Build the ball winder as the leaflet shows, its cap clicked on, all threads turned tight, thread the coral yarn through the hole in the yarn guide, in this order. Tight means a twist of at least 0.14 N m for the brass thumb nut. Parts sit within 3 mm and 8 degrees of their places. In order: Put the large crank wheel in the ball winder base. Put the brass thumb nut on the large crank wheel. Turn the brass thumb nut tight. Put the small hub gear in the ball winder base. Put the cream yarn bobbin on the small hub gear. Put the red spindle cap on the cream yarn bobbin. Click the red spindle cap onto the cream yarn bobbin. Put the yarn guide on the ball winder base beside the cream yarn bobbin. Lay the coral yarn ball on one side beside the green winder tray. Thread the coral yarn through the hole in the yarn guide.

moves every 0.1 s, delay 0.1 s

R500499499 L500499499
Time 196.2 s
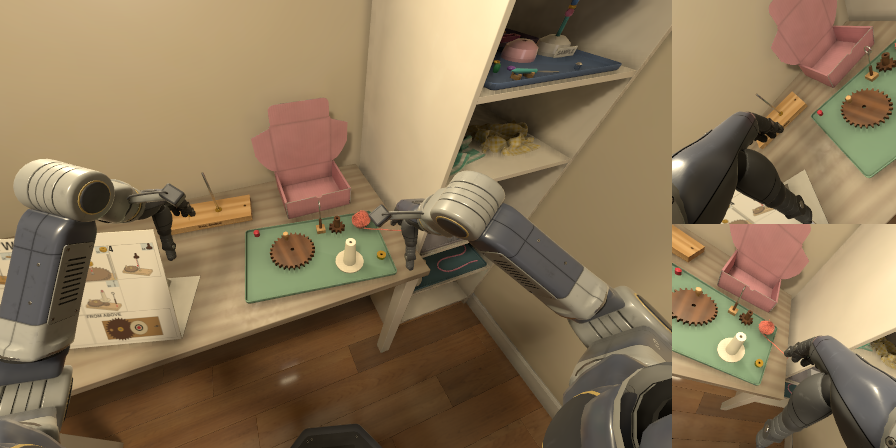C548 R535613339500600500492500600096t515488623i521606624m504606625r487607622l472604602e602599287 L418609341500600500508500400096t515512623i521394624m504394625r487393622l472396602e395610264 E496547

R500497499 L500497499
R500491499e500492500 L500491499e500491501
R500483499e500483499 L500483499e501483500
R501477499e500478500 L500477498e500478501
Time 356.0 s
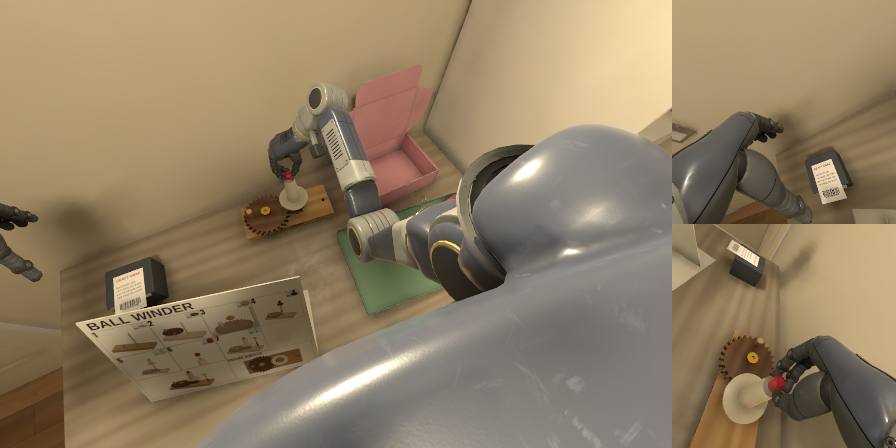C562 R467650366500600500400500492007t514535624i526562626m506551622r490543556l478542551e519622305 L374604291500600500555500416096t515512623i521394624m504394625r487393622l472396602e391605212 E467562

Rt500498500i500501500m500502500
Rt500497500i500503500m500503500
Rt500496500i500504500m500505501
Rt501493500i500507499m500511502r500499502l500499501
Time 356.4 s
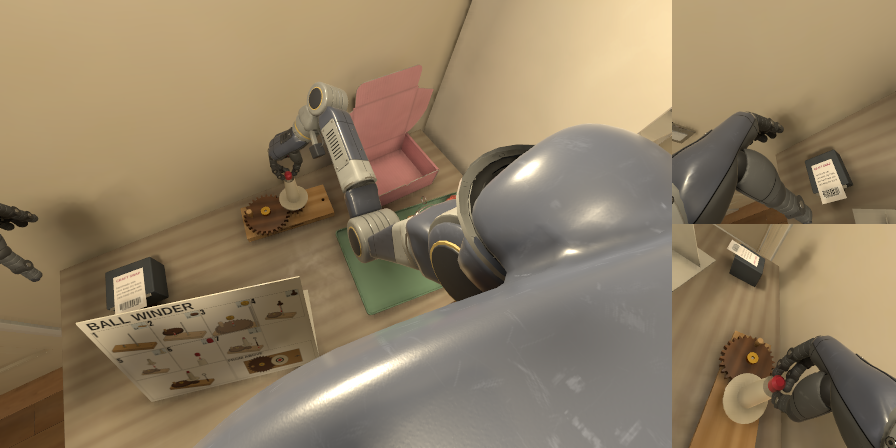C562 R467650367500600500400500493010t514533624i526564626m506552622r490543556l478542551e519622305 L374604291500600500555500416096t515512623i521394624m504394625r487393622l472396602e391605212 E467562

Rt501493500i499506499m500513502r500498506l500500503
Ri498503499m501512502r500499504l500499504
Ri498500500r500499503l501498506
Rr500499505
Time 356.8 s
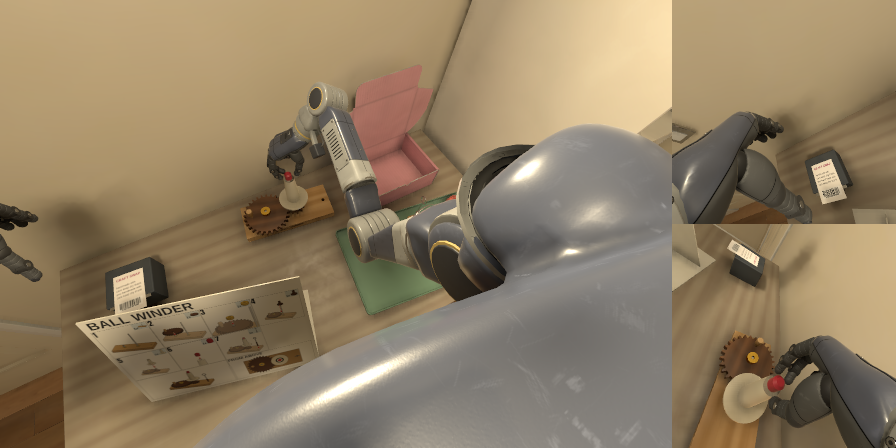C562 R467650367500600500400500493027t515525624i525570625m506565624r490541560l478541554e519622305 L374604291500600500555500416096t515512623i521394624m504394625r487393622l472396602e391605212 E467562

R501497499m500502501l500499502
R501493499r500500504l500500502
R501486499
R501478499
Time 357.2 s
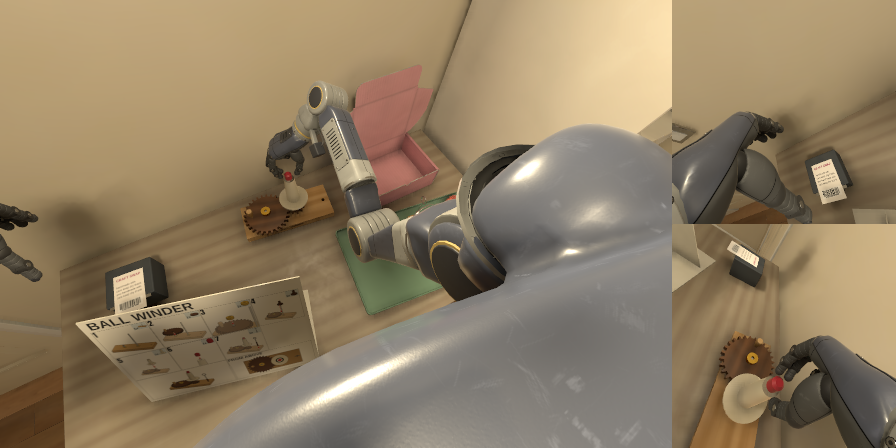C562 R467649366500600500400500493030t515525624i524570625m506569625r490540565l478539558e519622305 L374604291500600500555500416096t515512623i521394624m504394625r487393622l472396602e391605212 E467562

R501476500
R501479500
R501486499
hold
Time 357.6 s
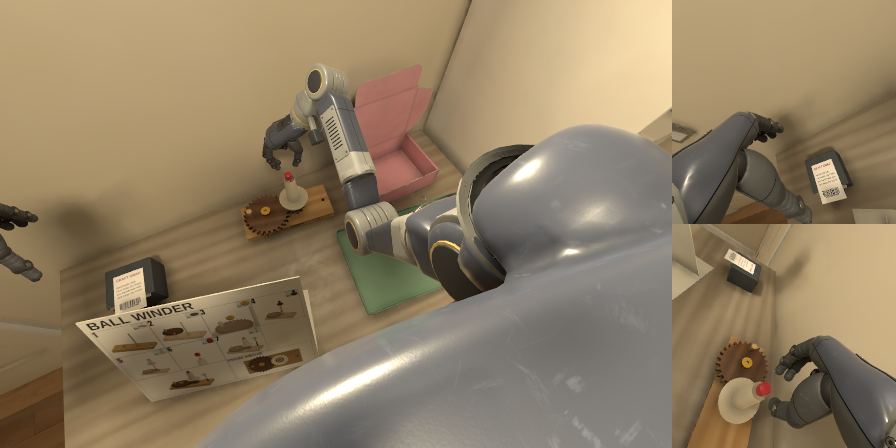C562 R467640367500600500400500493030t515525624i524570625m506569625r490540566l478539559e518620308 L374604291500600500555500416096t515512623i521394624m504394625r487393622l472396602e391605212 E467562

hold
hold
Rt505502500i500504501m500501500
Rt529515497i502524500m500513503r500499507l500500501
Rt548535485i503547492m500542502r498507532l500500517
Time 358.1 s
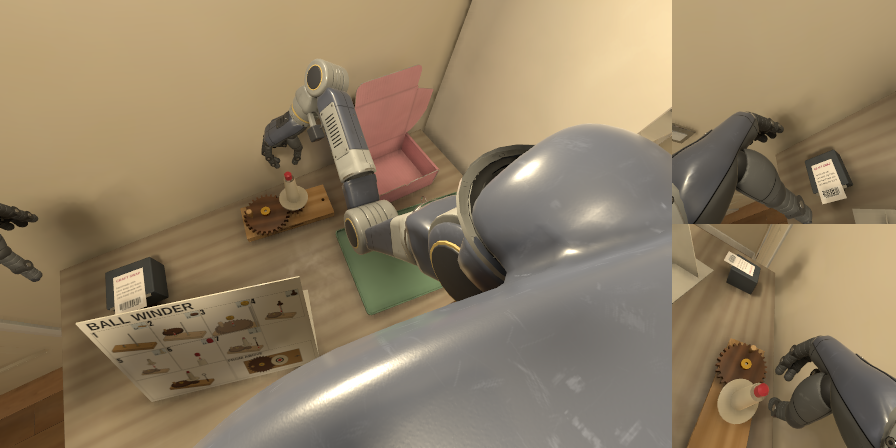C562 R467638366500600500400500493030t515525624i524570625m506570625r490540566l478539559e518620308 L374604291500600500555500416096t515512623i521394624m504394625r487393622l472396602e391605212 E467562

Rt547552469i502557480m499560493r494547553l492521541
Rt520560457i501545476m498566475r491592534l481565537
Rt496548462i500525482r493591503l479576512
Ri500510492r499556482l487558488
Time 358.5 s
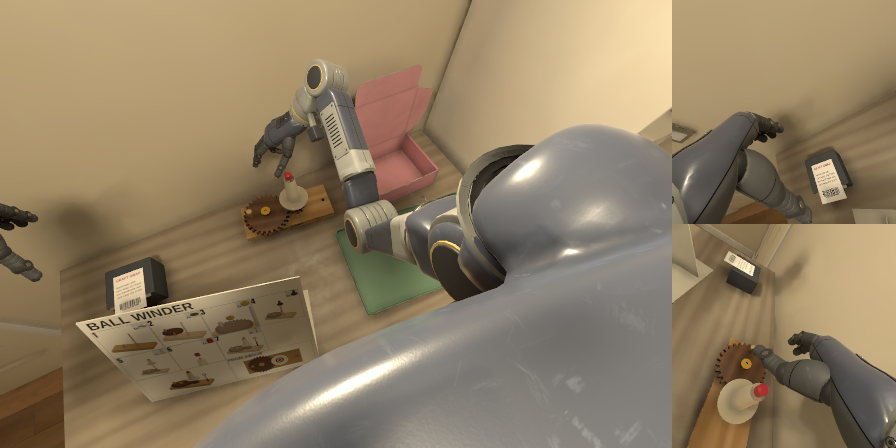C562 R467638366500600500400500493040t571575596i526629610m506631620r484583621l472560601e518620308 L374604291500600500555500416096t515512623i521394624m504394625r487393622l472396602e391605212 E467562

Rt492509495i498499502m499504496l497523487
Rt497494506i494479517m499479515r502495503
Rt493479513i490447526m499432519r502458517l502484510
Rt482465512i493422519m501402488r505414498l512441509
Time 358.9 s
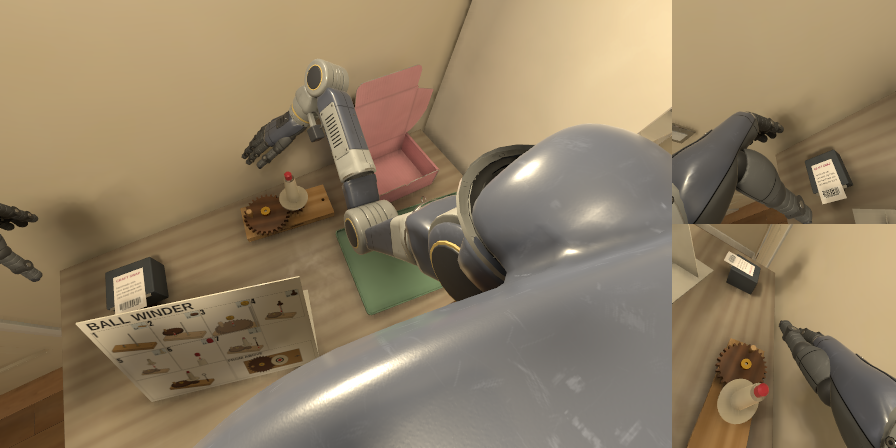C562 R467638366500600500400500492025t560600578i524633608m504646609r483637605l459618590e518620308 L374604291500600500555500416096t515512623i521394624m504394625r487393622l472396602e391605212 E467562

Rt470456501i497432506m502419458r506415461l518424480
Rt472464494i500459497m502461456r506447451l515443462
Ri501485497r503485467l509479462
Rt492490496i500496499l503498482
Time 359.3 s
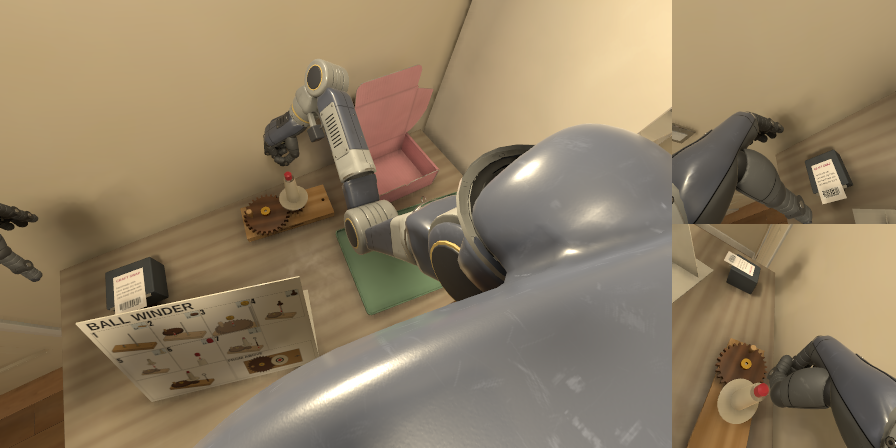C562 R467638366500600500400500493000t532556585i517553626m505545585r489542580l475541578e518620308 L374604291500600500555500416096t515512623i521394624m504394625r487393622l472396602e391605212 E467562

Rt497497498i501496499m500499494r500500494
R502502499498500506500t498498499m500500495r500501495l500500497
R503506500494500516500t498498499
R505511500492500521500
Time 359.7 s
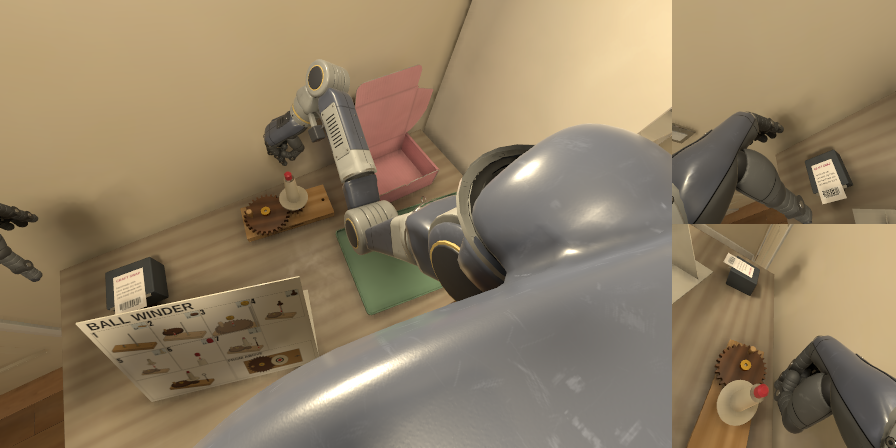C562 R467639366496600499400496492000t523545582i517550625m506544575r490540568l477539560e518620308 L374604291500600500555500416096t515512623i521394624m504394625r487393622l472396602e391605212 E467562

R505515500493500520500t499499498
R503515500495500515500t499500499i500499500
R501513499
R500511499
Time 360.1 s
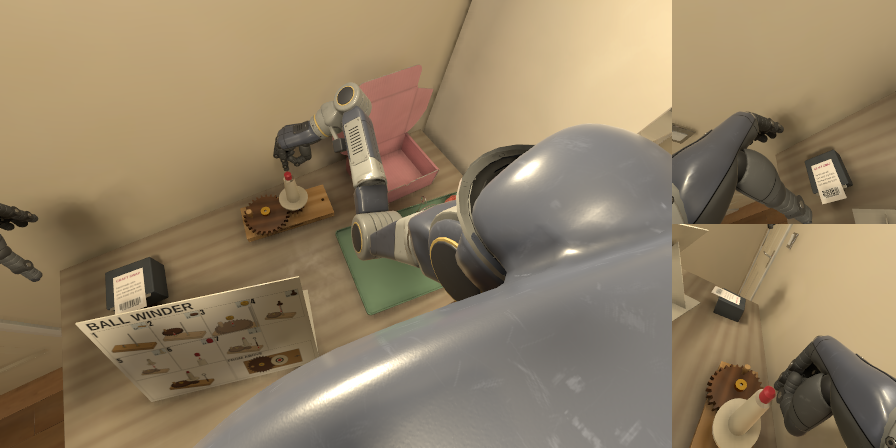C562 R467644366468594489406468494000t521544581i517548625m506544574r490540567l477539559e521623305 L374604291500600500555500416096t515512623i521394624m504394625r487393622l472396602e391605212 E467562

R499509498
R500510498
R500514498
R500516498
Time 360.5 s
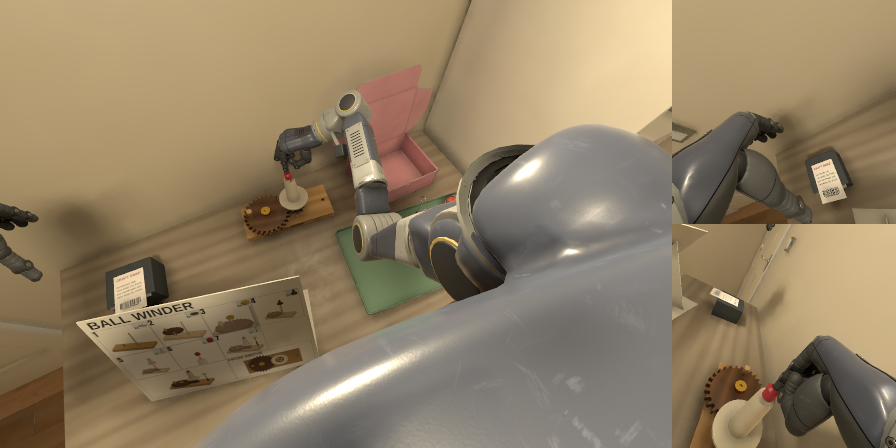C562 R466647367466594489406466494000t521544581i517548625m506544574r490540567l477539559e521623305 L374604292500600500555500416096t515512623i521394624m504394625r487393622l472396602e391605213 E467562

R500519498
R500521498499500498500
R500521498
R500516498i499501500
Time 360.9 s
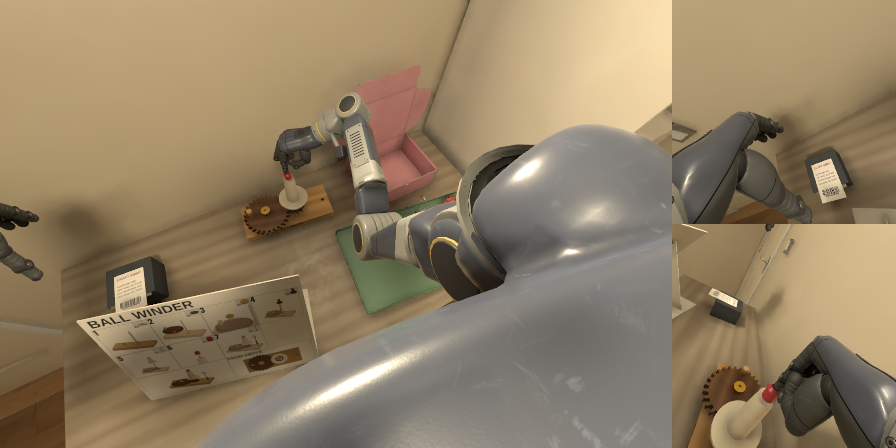C562 R465647368465593490407464494000t521544581i518547624m506544574r490540567l477539559e520623306 L374604292500600500555500416096t515512623i521394624m504394625r487393622l472396602e390605214 E467562

R501508498
R501498499i499500500
R502487499i500499500
R502480498
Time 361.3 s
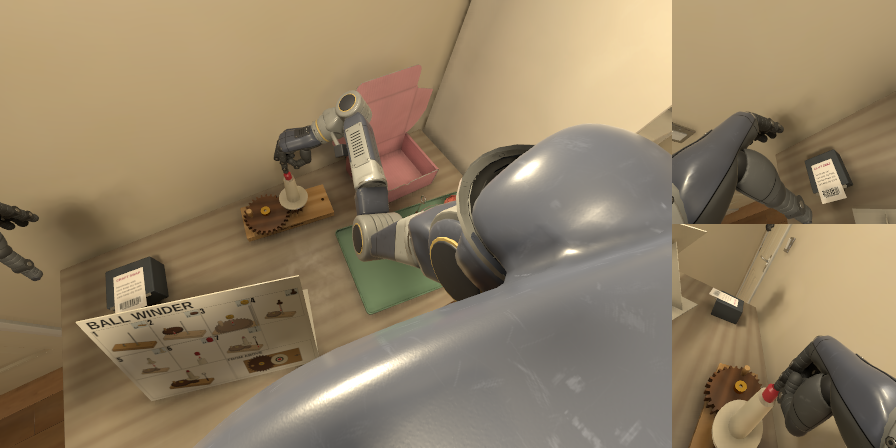C562 R466647367467594488406466495000t521544581i517548625m506544574r490540567l477539559e521623305 L374604292500600500555500416096t515512623i521394624m504394625r487393622l472396602e391605213 E467562

R503480497i500499500
R502486498
Ri500501500
hold
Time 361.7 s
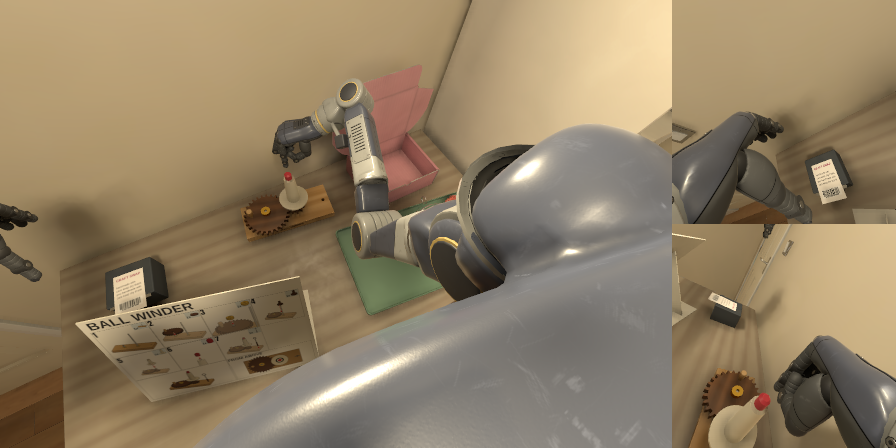C562 R467640366467594489406466495000t521544581i517547624m506544574r490540567l477539559e521622305 L374604291500600500555500416096t515512623i521394624m504394625r487393622l472396602e391605213 E467562

hold
Ri500502501
hold
Rt500501507i499510503m500500504
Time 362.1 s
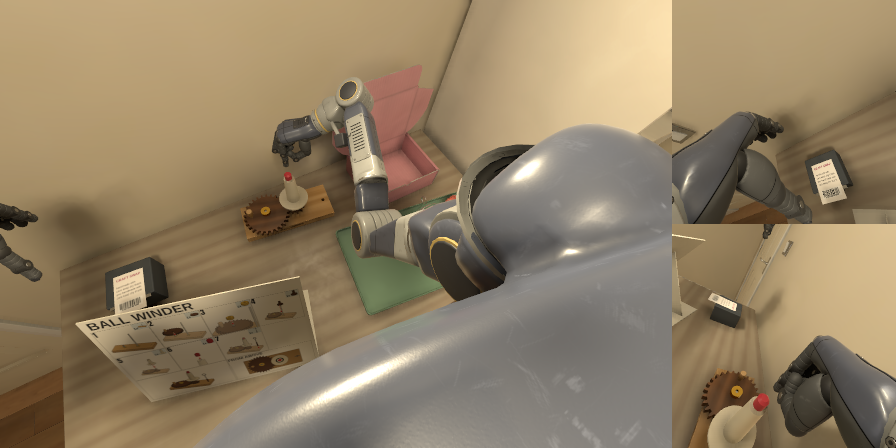C562 R467640366467594488406467495000t521544581i518546624m506544574r490540567l477539559e521622305 L374604291500600500555500416096t515512623i521394624m504394625r487393622l472396602e391605212 E467562

Rt498493527i499528505m499503522
Rt496470542i501543503m499524543l501500500
Rt495447534i506546498m500549544
Rt496452517m501557528
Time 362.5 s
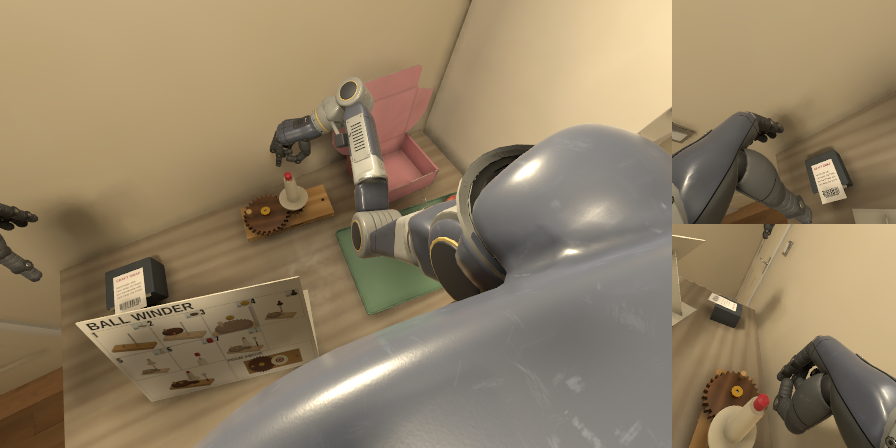C562 R467640366467594488406467495007t519537607i517573629m505547598r490540567l478539559e521622306 L374604291500600500555500416096t515512623i521394624m504394625r487393622l472396602e391605213 E467562

Rt498471501i505517496m501537508
Rt499489498m501520500
Ri501503499l501500500
hold
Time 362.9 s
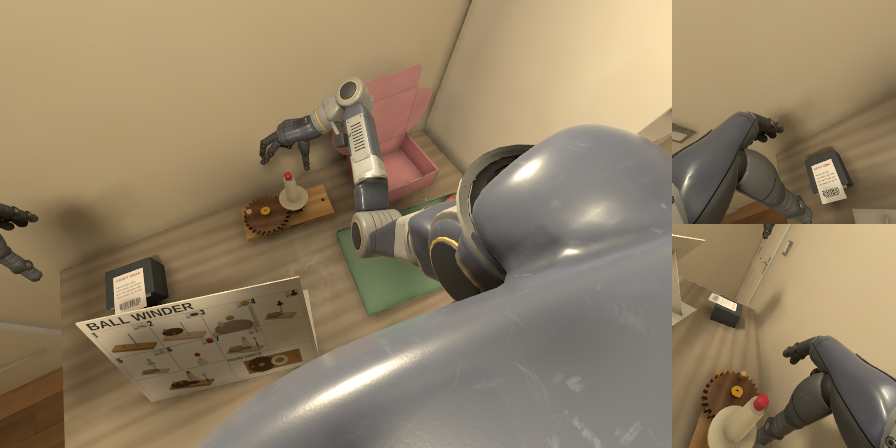C562 R467640366467594488406467495096t515490624i523604625m506602625r490540567l478539559e521622305 L374604291500600500555500416096t515512623i521394624m504394625r487393622l472396602e391605212 E467562

Rm500501500
R501501499501500498500t500508501i500496501m500495500
R499506497505501487500t500516501i500488501m500488500
R497510496508501478500t500515501i500488500m500488500
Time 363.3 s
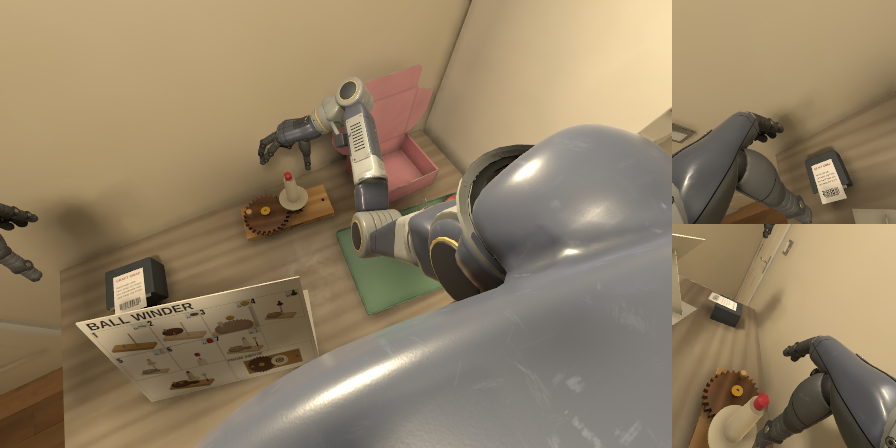C562 R467640366468594489406468494096t515490623i523604625m506605625r490540567l479539559e521622305 L374604291500600500555500416096t515512623i521394624m504394625r487393622l472396602e391605212 E467562

R498507497506501484500t500512500m500488500
Rt500513500i500492499m500488500
Rt500514500i500488500m500488500
Rt500514500i500487500m500488500
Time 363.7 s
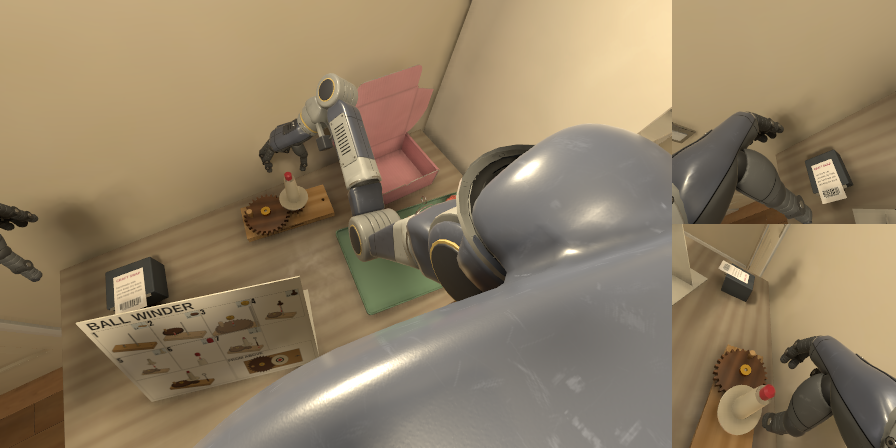C562 R467643366490599497401489494067t515508624i523591625m506590625r490540567l479539559e520622305 L374604291500600500555500416096t515512623i521394624m504394625r487393622l472396602e391605213 E467562

Rt500510500i500488500m500488500
Rt500509500i500488500m500488500
Rt500498500i500499500m500499500
Rt501505499i500497500m500498499r500500498
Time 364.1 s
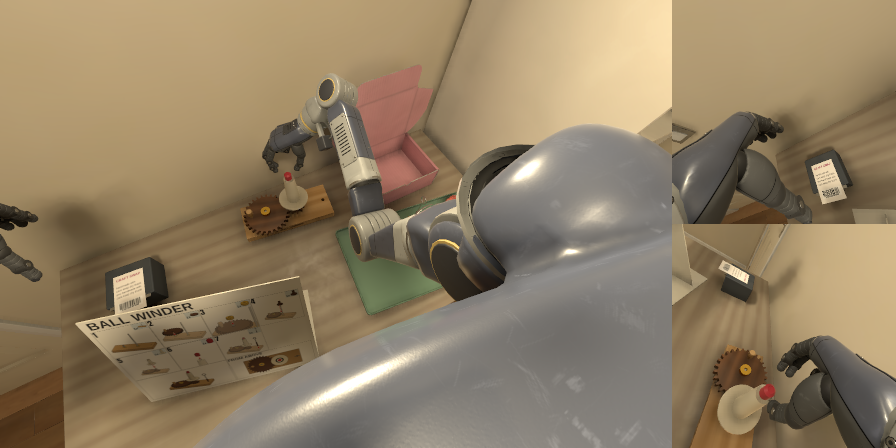C562 R467643366489599497401489494037t515522625i523574625m506574625r490540567l479539559e520622305 L374604291500600500555500416096t515512623i521394624m504394625r487393622l472396602e391605212 E467562

Rt500499500i500498500m500498500r500500499
R501501499500500499500t500506499m500495499
R500505499502500494500t500501500m500498500r500500501
R499510498504500490500
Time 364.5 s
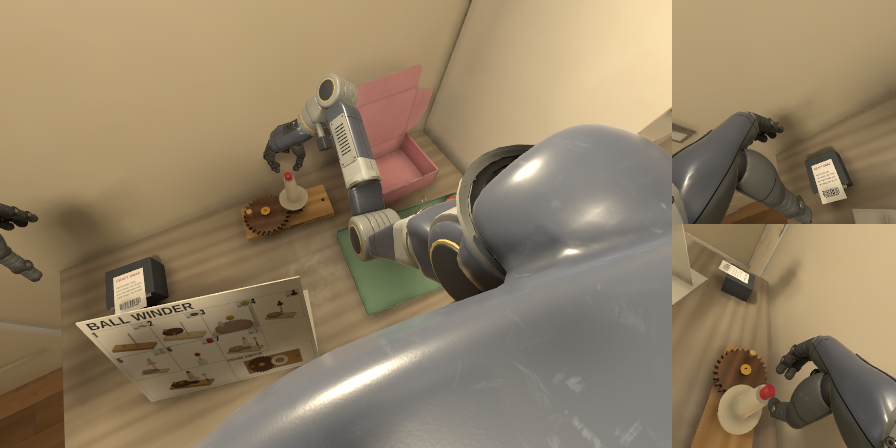C562 R467643366490599497401490494032t515524624i523571625m506571625r490540565l479539559e520622305 L374604291500600500555500416096t515512623i521394624m504394625r487393622l472396602e391605212 E467562

R499510498503500493500t500506499i500496499m500498500r500500499l500501499
R501509498t500499500i500499500m500501500r499500500l500501500
R501508499t500504500i500497500m500498500r500500499l500500499
R502507500t500497501i500500501m500498501r500500501l500500501
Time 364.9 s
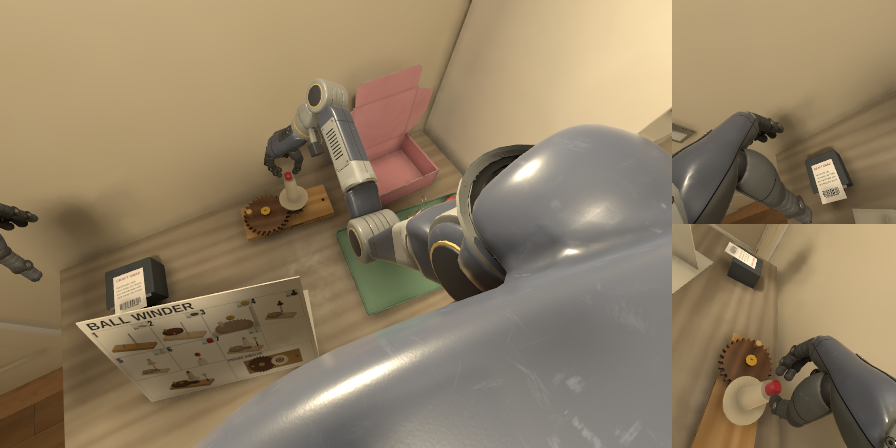C562 R467648365500600501400500494026t515528623i523568625m506570625r490540565l479539559e520623304 L374604291500600500555500416096t515512623i521394624m504394625r487393622l472396602e391605213 E467562

R502504499t500502500i500499500m500498500r501500500
R501501499t500498500m500499500r500500501
hold
hold
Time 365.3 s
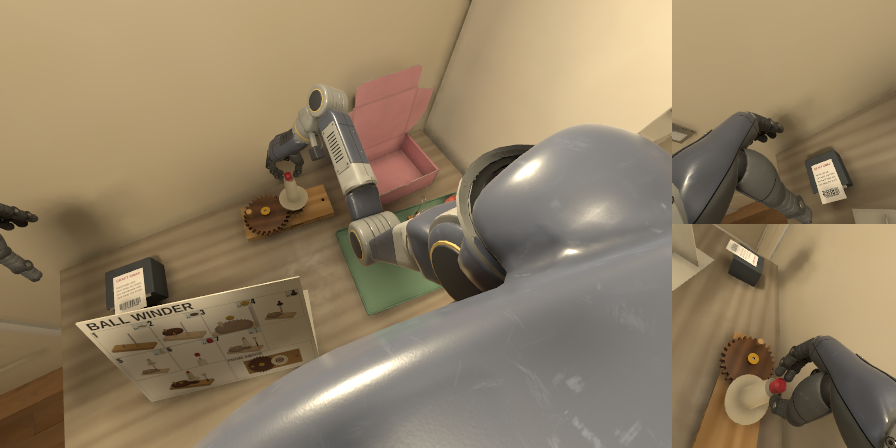C562 R467650365500600501400500494026t515527624i523567625m506568625r490540566l479539560e520623303 L374604291500600500555500416096t515512623i521394624m504394625r487393622l472396602e391605212 E467562

Rt500503500i500497500m500497500
Ri500496500m500496500
Ri500496500m500496500
Rt500503500i500496500m500496500
Rt500503500i500496500m500496500
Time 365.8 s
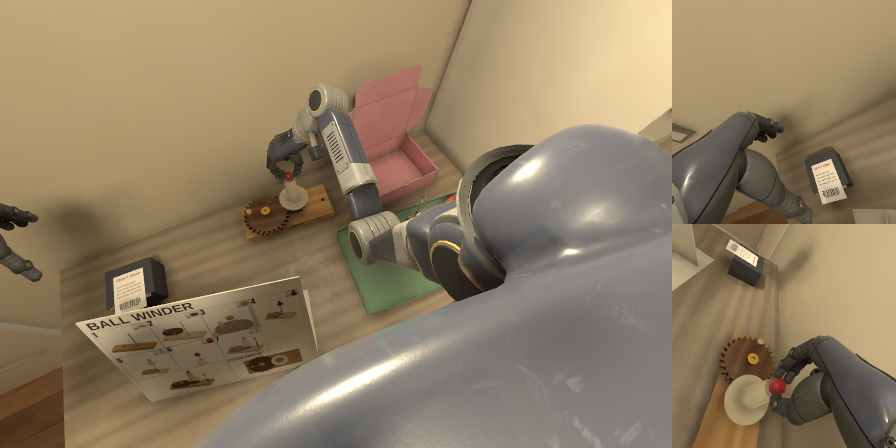C562 R467650365500600501400500494019t515530624i523563625m506564625r490540566l479539560e520623303 L374604291500600500555500416096t515512623i521394624m504394625r487393622l472396602e391605212 E467562

Ri500496500m500496500
Rt500501500i500501500m500496500
Rt500498500i500501500m500498500
Rt500505499i500497499m500499499r500500499
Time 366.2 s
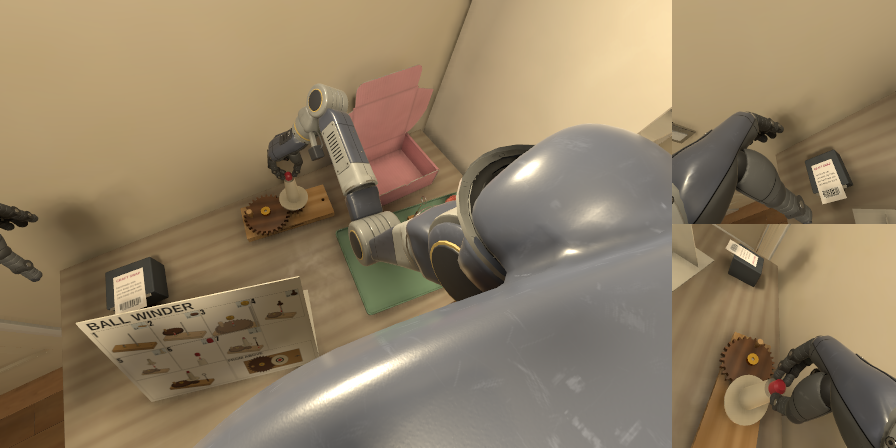C562 R467650365500600501400500494016t515531624i524562626m506560625r490540566l479539560e520623303 L374604291500600500555500416096t515512623i521394624m504394625r487393622l472396602e391605212 E467562

Rt501510497i499494498m500497498r500500497l500500497
Rt500506499i500495499m500498499l501500497
Rt500506499m500497499r500500497
Rt501507498i499495499m500496499r500500497l501501498
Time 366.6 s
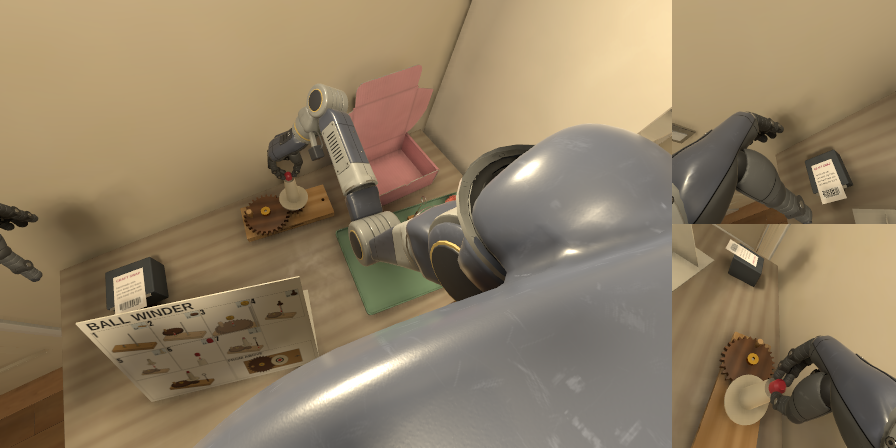C562 R467650365500600501400500494014t515532624i524561625m506560625r490540564l479539557e520623303 L374604291500600500555500416096t515512623i521394624m504394625r487393622l472396602e391605212 E467562

Rt501508497m500496498r500500497l500500498
Rt501509497i499494498m500495498r500500497l500500498
Rt501509498r500500497l500500498
R501498500l500501498
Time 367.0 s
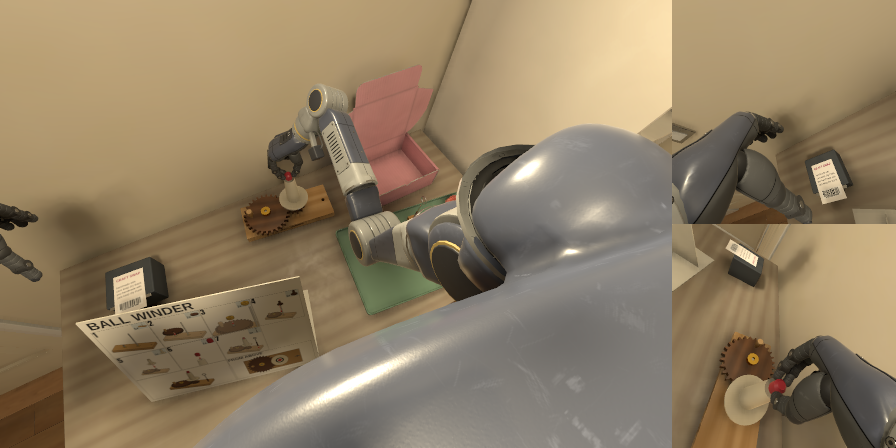C562 R467650365500600501400500494013t515532624i524561625m506560625r490540560l479540555e520623303 L374604291500600500555500416096t515512623i521394624m504394625r487393622l472396602e391605212 E467562

R501497500r500501497l500501498
hold
Rl500501498
Rr499501499
hold
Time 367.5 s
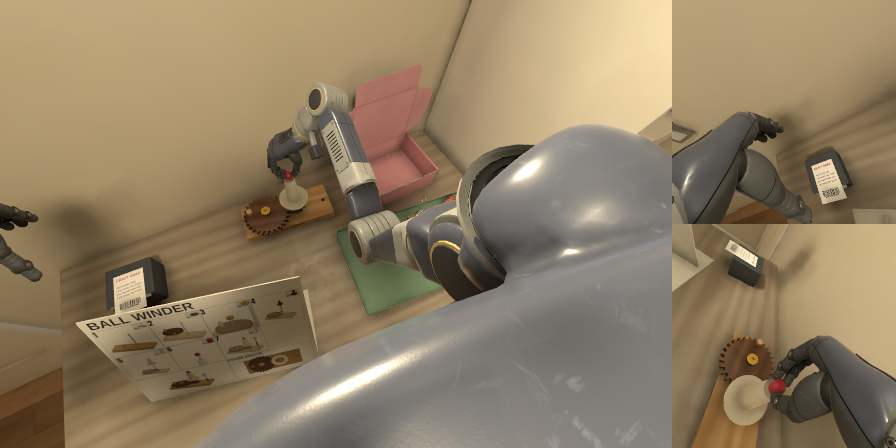C562 R467649366500600501400500494013t515532624i524560625m507560625r490541557l478541552e520623304 L374604291500600500555500416096t515512623i521394624m504394625r487393622l472396602e391605213 E467562

R502498499
R502493499r500502499
R502488499
R501486499
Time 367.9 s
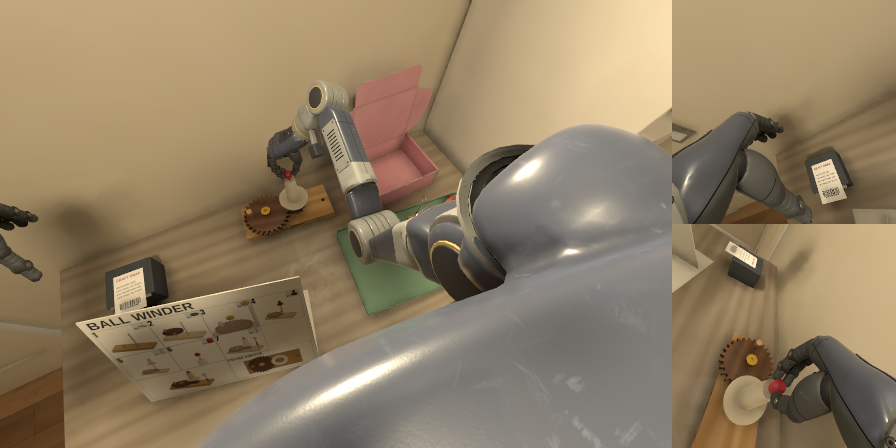C562 R467647365500600501400500494013t515532624i524560625m507560625r490543556l478542551e520623304 L374604291500600500555500416096t515512623i521394624m504394625r487393622l472396602e391605212 E467562

R501488499
R501493499
hold
hold
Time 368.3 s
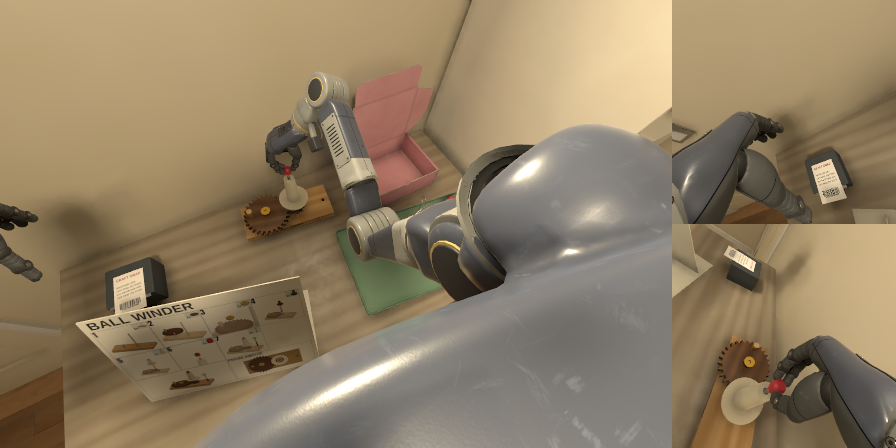C562 R467643365500600501400500494013t515532624i524560625m507560625r490543556l478542551e519622305 L374604291500600500555500416096t515512623i521394624m504394625r487393622l472396602e391605212 E467562

R501500499
R501502499
R500504499
R500504499
R501504499
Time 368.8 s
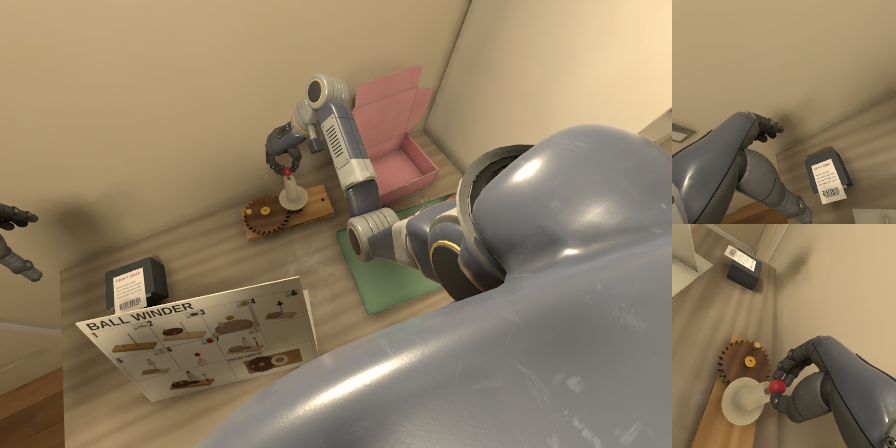C562 R467645365500600501400500494013t515532624i524560625m507560625r490543556l478542551e519622305 L374604291500600500555500416096t515512623i521394624m504394625r487393622l472396602e391605212 E467562

R501505499t502510497m499496499
R501505499
R501504499
R501504500
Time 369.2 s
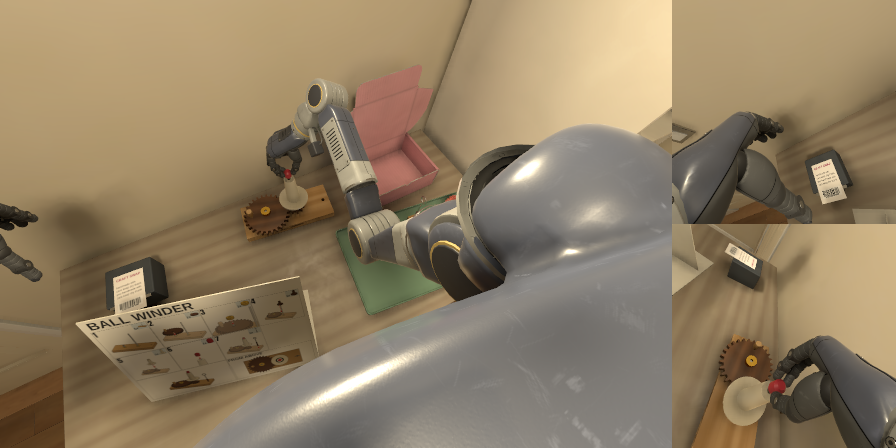C562 R467647365500600501400500494013t516532624i524560625m506559625r490543556l478542551e520623304 L374604291500600500555500416096t515512623i521394624m504394625r487393622l472396602e391605212 E467562

R501505500
R501505499
hold
hold
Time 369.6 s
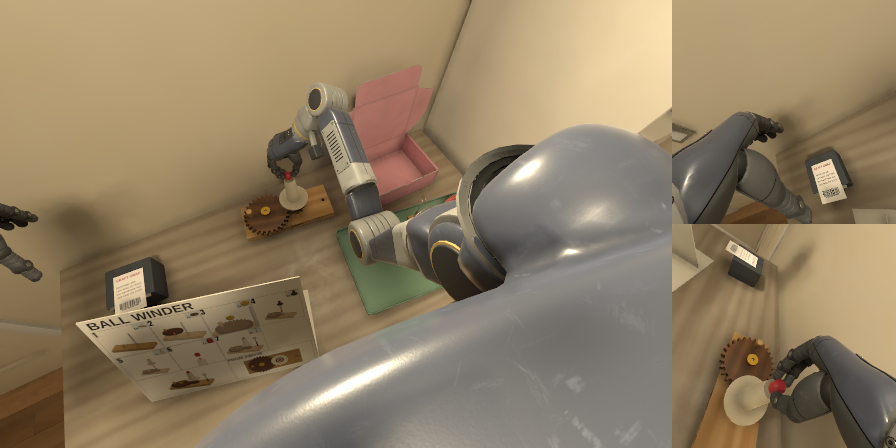C562 R467649365500600501400500494013t516532624i524560625m506559625r490543556l478542551e520623303 L374604291500600500555500416096t515512623i521394624m504394625r487393622l472396602e391605212 E467562

hold
Rt502517495i498491497m500493497r500499501l500500501
Rt503526489i497486495m500488494
Rt503528488i497485494m500487494
R501500499t503528488i497484494r500501499l500500499
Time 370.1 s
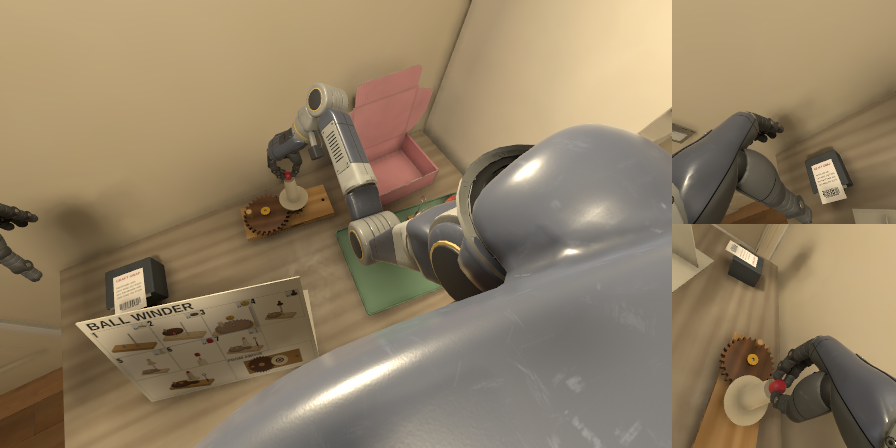C562 R467649365500600501400500494011t516534624i524560625m506559625r490542557l478542552e520623303 L374604291500600500555500416096t515512623i521394624m504394625r487393622l472396602e391605212 E467562

R501503499
R501506499
R501507499t504529487i497483494m499486493
R501510499t504533484i497481492m499484492
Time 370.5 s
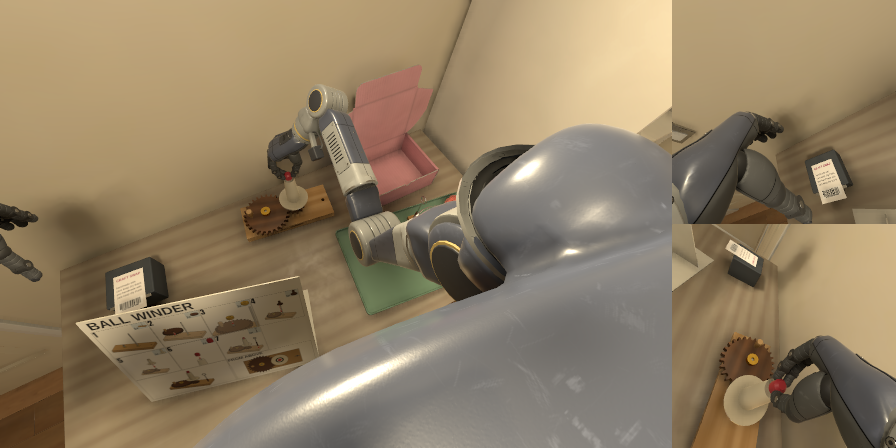C562 R466650366499600501400499494011t516534624i524560625m507559625r490543556l478542551e520623304 L374604292500600500555500416096t515512623i521394624m504394625r487393622l472396602e391605213 E467562

R501513499t505537481i496479491m498483491
R501516499t505538480m498482491
Rt505538480
hold
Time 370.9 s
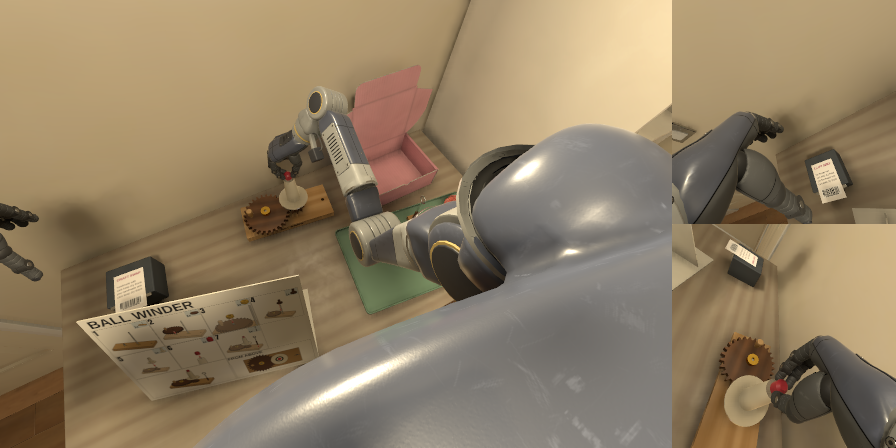C562 R466651366498600502400499494010t515533624i520560625m504557624r490543556l478542551e520623305 L374604292500600500555500416096t515512623i521394624m504394625r487393622l472396602e390605214 E467562

hold
R502514499
hold
hold
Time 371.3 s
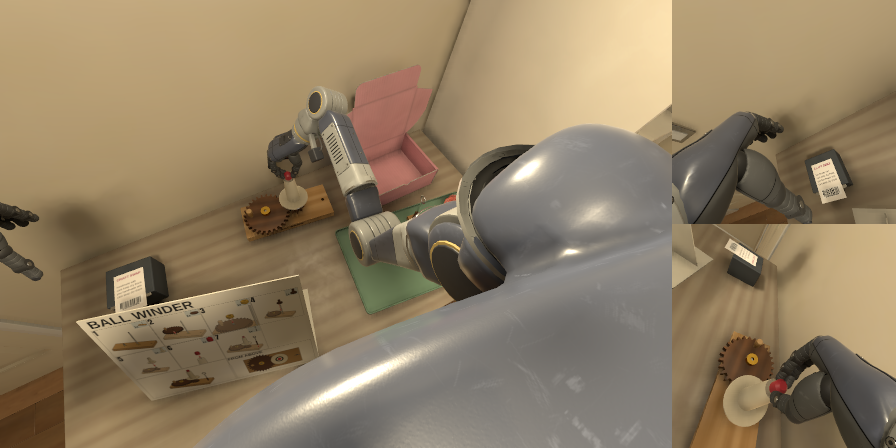C562 R466651367498600502400499494011t516533624i519560625m506557624r490543556l478542551e520623304 L374604292500600500555500416096t515512623i521394624m504394625r487393622l472396602e391605214 E467562

R502507499
R502501499
R502499499
R502497499
hold
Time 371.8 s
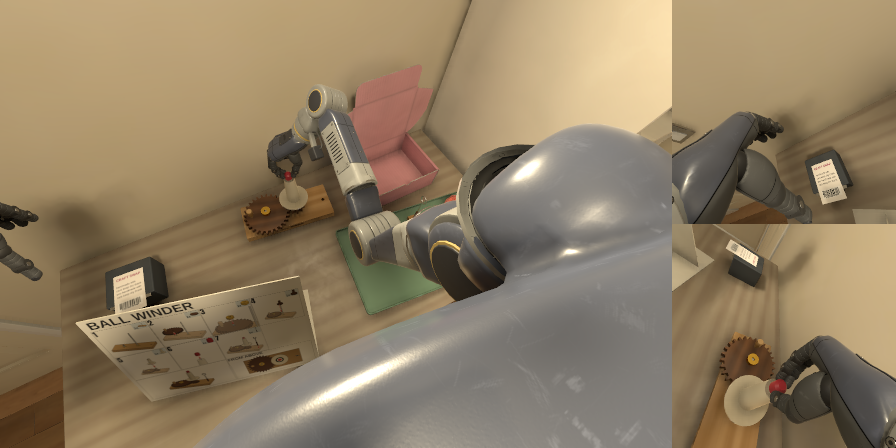C562 R466650365499600501400500494011t516533624i519561625m506557625r490543556l478542551e520623303 L374604292500600500555500416096t515512623i521394624m504394625r487393622l472396602e391605213 E467562

R501497499t503533485i501481493m500486492
Rt503532486
Rt503535483i500480492m499484491
Rt503539480i498478491m498482490
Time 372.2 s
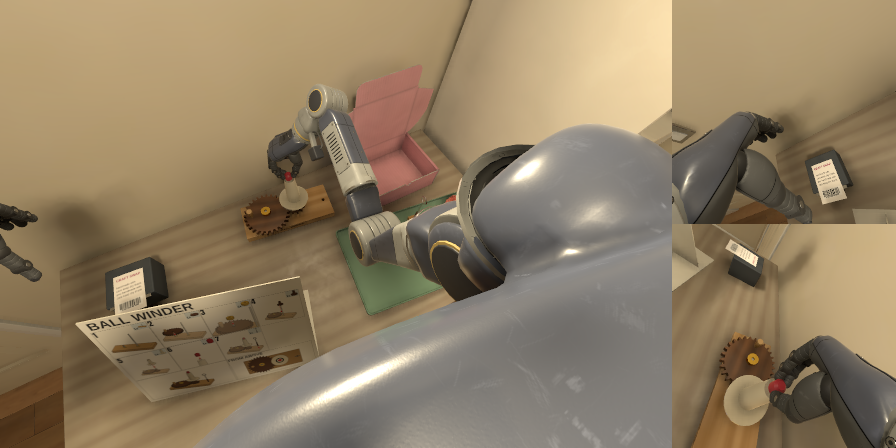C562 R467650365500600501400500494011t517533624i522560626m507558625r490543556l478542551e520623303 L374604291500600500555500416096t515512623i521394624m504394625r487393622l472396602e391605212 E467562

R501499499i497478490
Rt504538480
hold
hold
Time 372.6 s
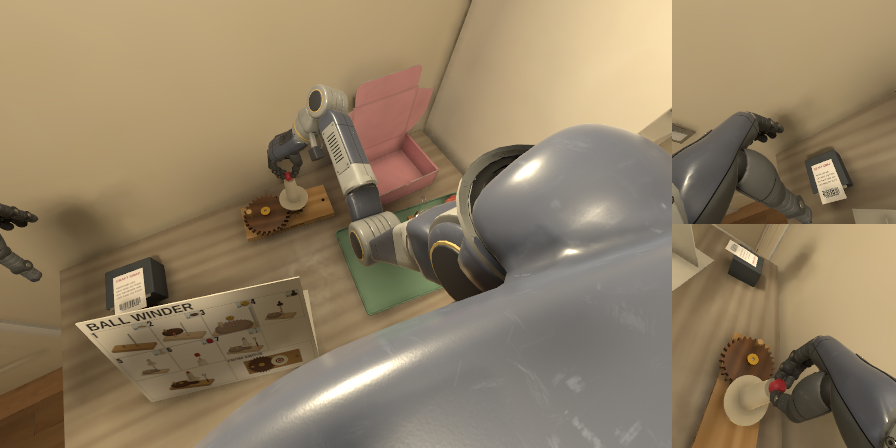C562 R467650365499600501400499494011t517533624i519561626m505557625r490543556l478542551e520623303 L374604291500600500555500416096t515512623i521394624m504394625r487393622l472396602e391605212 E467562

hold
hold
R501499499
hold
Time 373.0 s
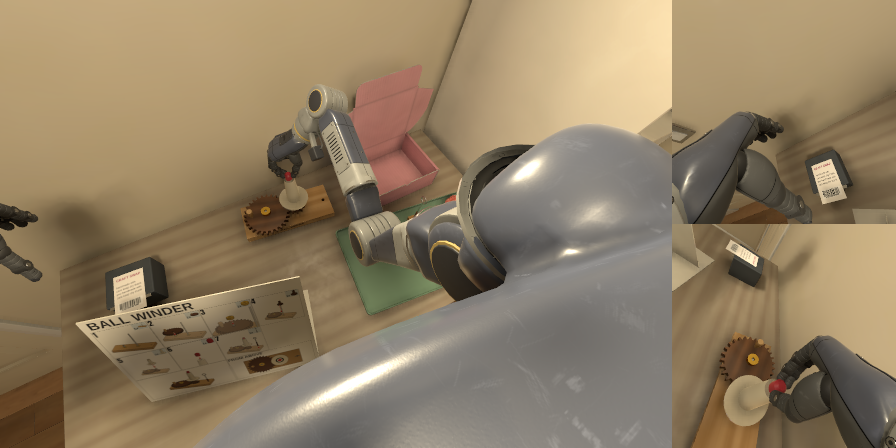C562 R467650365499600501400499494011t517533624i517561625m505557624r490543556l478542551e520623303 L374604291500600500555500416096t515512623i521394624m504394625r487393622l472396602e391605212 E467562

hold
Rt501530487i503481493m500488493
R501498499t500511497i501494498m500496498
R502497499t500499500i499501500m500501500
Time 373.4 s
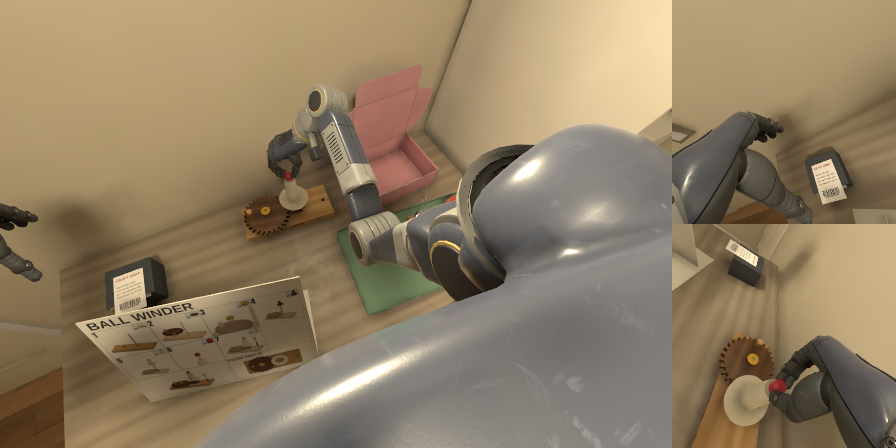C562 R466650365499600501400499494011t518533624i518561626m505557624r490543556l478542551e520623303 L374604291500600500555500416096t515512623i521394624m504394625r487393622l472396602e391605212 E467562

Rt500498500i498502500m500502500
Rt500497500i499503500m500503500
Rt500496500i499503500m500504500
R501499499t499493500i501508499m500510500r500498503l501499504
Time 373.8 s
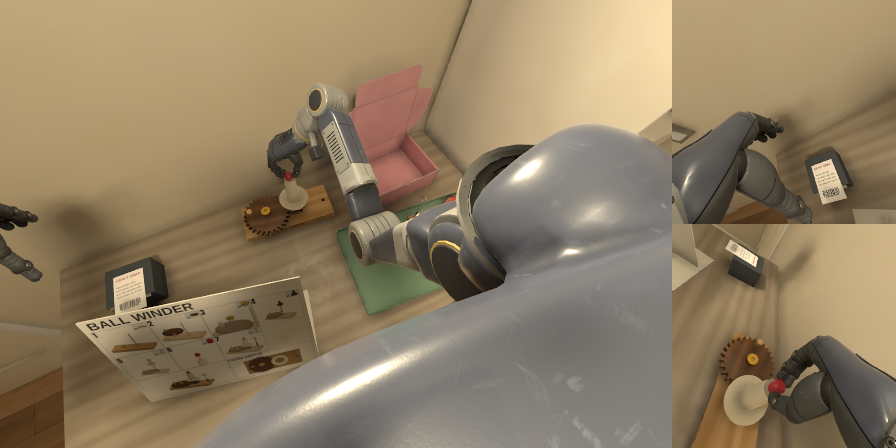C562 R467649365499600501400500494017t518530624i518564626m505560625r490543556l478542551e520623303 L374604291500600500555500416096t515512623i521394624m504394625r487393622l472396602e391605212 E467562

Rt498494500i503505499m501511500r500499503l501499503
Rt498497500i503502499m501507500r500498507l501498506
Ri503499500m501502500r500499504l500499503
R501499499t499500500i503499500l500500503
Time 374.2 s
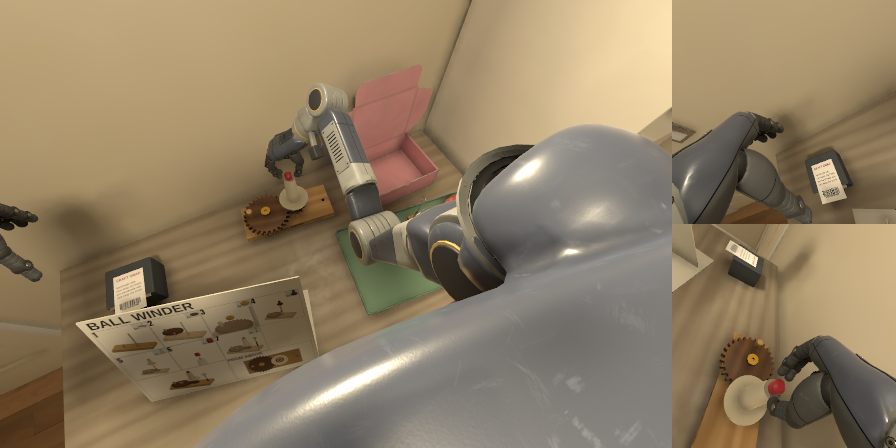C562 R467649365500600501400500494031t516524624i520570625m506570625r490542560l478540554e520623304 L374604291500600500555500416096t515512623i521394624m504394625r487393622l472396602e391605212 E467562

R501493499r500500502l500500502
R501487499
R501483499r500500502l500500502
R501483499r500500502l501500501
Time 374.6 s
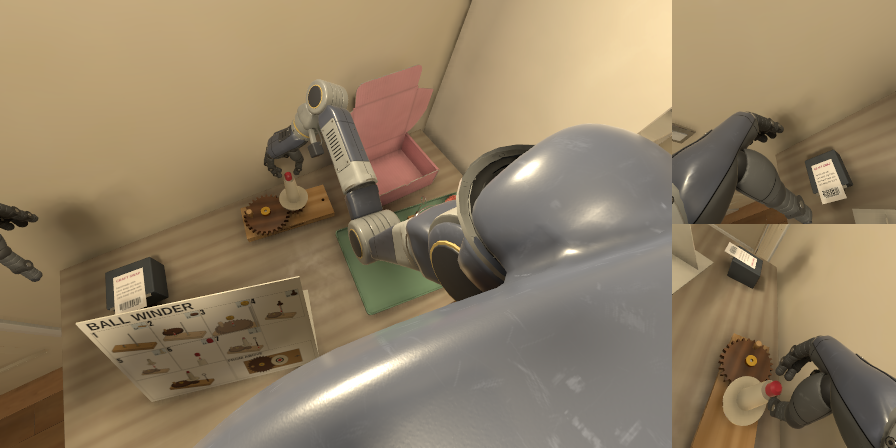C562 R467647365500600501400500494030t515524624i523569625m506570625r490541563l478539558e520623304 L374604291500600500555500416096t515512623i521394624m504394625r487393622l472396602e391605212 E467562

R501489499l501500501
hold
Rr500499501
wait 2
Rt500496501i500506502m500496498
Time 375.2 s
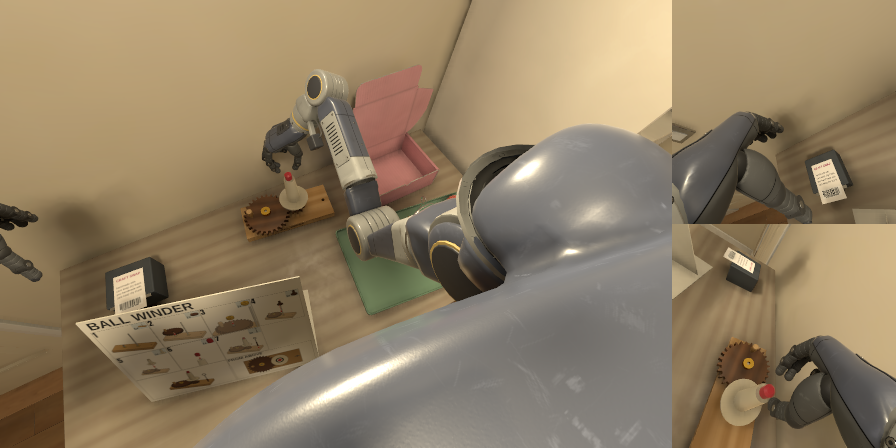C562 R467642365500600501400500494030t515524624i523569625m506570625r490540566l479539559e519622306 L374604291500600500555500416096t515512623i521394624m504394625r487393622l472396602e391605212 E467562

Rt499485502i498518503m499484487
Rt499473501i494527501m499477470
Rt500470498i494529497m500480461
Rt501478497i494519496m501489467
